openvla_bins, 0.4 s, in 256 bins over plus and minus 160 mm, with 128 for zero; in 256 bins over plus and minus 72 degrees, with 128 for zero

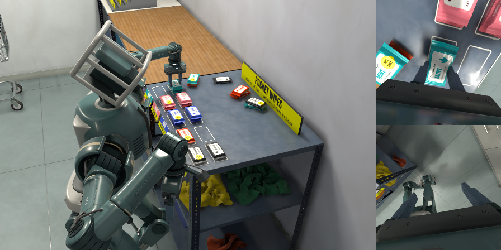R -40 223 1087, -1 81 58, -15 58 -80, 110. L -69 -228 2088, 0 81 58, -94 19 -27, 44. Base. Camera 1065, 1 -81 -58

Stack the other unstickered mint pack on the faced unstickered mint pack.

128 128 128 128 128 128 255 128 126 126 128 128 128 170 128 128 128
